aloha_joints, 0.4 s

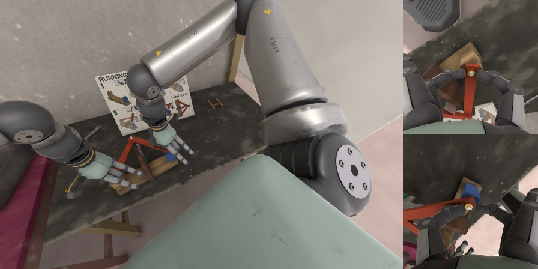R joints 120 29 -118 124 -66 14 -23, 430 -126 112, 0 0 -100, -91 -42 0, 17, tips 0 -18 129, 23 101 130, 0 16 130, -23 100 132. L joints 112 25 -111 115 -71 13 43, 457 92 102, 0 0 -100, 72 70 0, 17, tips 0 19 129, 23 -103 129, 0 -17 131, -23 -103 129. Torso joints 687. Base. Camera 113 -48 586, 48 -39 -79, -63 -78 0
[1.953, 0.439, -1.939, 2.014, -1.242, 0.219, 0.749, 0.14, 0.000, 0.019, 0.129, 0.023, -0.103, 0.129, 0.000, -0.017, 0.131, -0.023, -0.103, 0.129, 2.094, 0.513, -2.061, 2.166, -1.145, 0.250, -0.408, 0.14, 0.000, -0.018, 0.129, 0.023, 0.101, 0.130, 0.000, 0.016, 0.130, -0.023, 0.100, 0.132, 0.687, 0.000, 0.000, 0.000]

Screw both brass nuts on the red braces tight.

[1.951, 0.435, -1.945, 2.010, -1.236, 0.218, 0.685, 0.00, 0.000, 0.014, 0.129, 0.023, -0.102, 0.129, 0.000, -0.011, 0.131, -0.023, -0.103, 0.129, 2.069, 0.519, -2.041, 2.149, -1.168, 0.244, -0.176, 0.06, 0.000, -0.013, 0.129, 0.023, 0.103, 0.129, 0.000, 0.011, 0.130, -0.023, 0.103, 0.129, 0.687, 0.000, 0.000, 0.000]
